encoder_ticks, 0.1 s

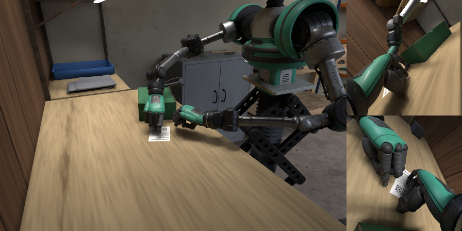R joints 78 5 -92 57 101 -42 -39, 544 141 839, 2 7 -100, 18 98 7, 30, tips 17 15 107, 16 76 108, 6 43 75, -10 40 66, -21 39 59. L joints -7 40 -13 112 102 -18 -70, 477 138 856, 52 -45 -73, -55 48 -69, 0, tips 21 -44 81, 18 -48 125, 6 -44 74, -10 -40 66, -22 -38 60. Torso joints 275. Base. Camera 641 913 1241, -17 -90 -40, -98 19 -1
2935,2102,999,2695,3202,1569,1603,30,17,15,107,16,76,108,6,43,75,-10,40,66,-21,39,59,1965,2505,1901,3325,3210,1840,1254,0,21,-44,81,18,-48,125,6,-44,74,-10,-40,66,-22,-38,60,275,0,0,2048

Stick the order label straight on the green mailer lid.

2931,2096,999,2686,3222,1582,1587,15,15,20,105,16,76,107,6,43,74,-10,41,67,-21,39,59,1964,2500,1905,3321,3216,1834,1246,0,21,-44,81,18,-48,125,6,-44,74,-10,-40,67,-22,-38,60,275,0,0,2048
